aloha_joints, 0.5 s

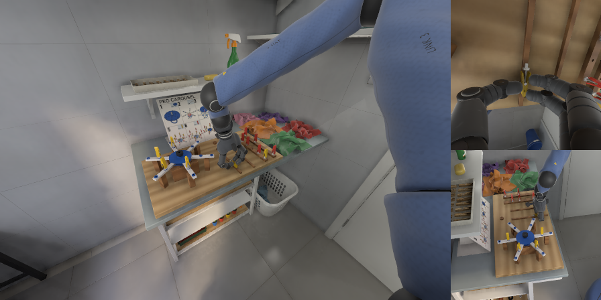R joints 129 21 -130 118 -68 15 -118, 686 -157 42, 11 -25 -96, 40 -87 28, 7, tips 0 -17 158, 15 14 160, -15 11 160. Torso joints 483. Base. Head -10 35. Camera 142 -19 516, 81 -14 -58, -17 -99 0
[2.258, 0.359, -2.267, 2.067, -1.186, 0.259, -2.054, 0.05, 0.000, -0.017, 0.158, 0.015, 0.014, 0.160, -0.015, 0.011, 0.160, 0.483, 0.000, 0.000, 0.000, -0.171, 0.610]

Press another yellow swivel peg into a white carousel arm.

[2.257, 0.359, -2.266, 2.066, -1.186, 0.260, -2.054, 0.00, 0.000, -0.015, 0.157, 0.015, 0.011, 0.159, -0.015, 0.010, 0.160, 0.483, 0.000, 0.000, 0.000, -0.169, 0.611]
